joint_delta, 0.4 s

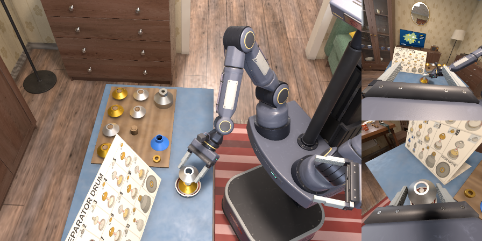R joints -13 31 11 119 43 -26 122, 533 -28 106, 76 28 -59, 35 -94 0, 75. L joints 19 -34 -20 116 60 77 89, 300 288 412, 77 -64 -7, -63 -77 8, 110. Torso joints 439. Base. Camera 816 534 1213, -25 -57 -78, -91 41 0

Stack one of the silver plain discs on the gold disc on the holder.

R566592542505377420576489
